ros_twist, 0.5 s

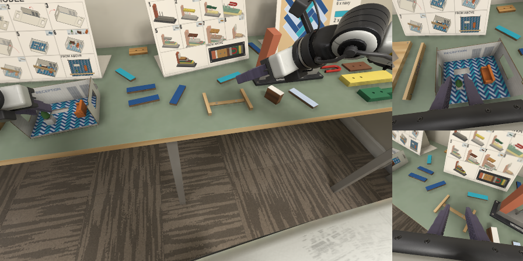R 536 -282 149, 68 25 -69, 34 -94 0, 43. L 648 338 67, 64 2 -77, 4 -100 0, 32. Base. Camera 143 -20 449, 61 -17 -78, -26 -96 0

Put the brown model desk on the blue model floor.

right_twist: {linear: {x: -0.014, y: -0.201, z: -0.088}, angular: {x: -0.01, y: 0.02, z: 0.00}}
right_gripper: {position: 0.043}
left_twist: {linear: {x: -0.001, y: 0.001, z: 0.132}, angular: {x: 0.00, y: 0.00, z: 0.00}}
left_gripper: {position: 0.032}
cmd_vel: {linear: {x: 0.000, y: 0.000}, angular: {z: 0.000}}
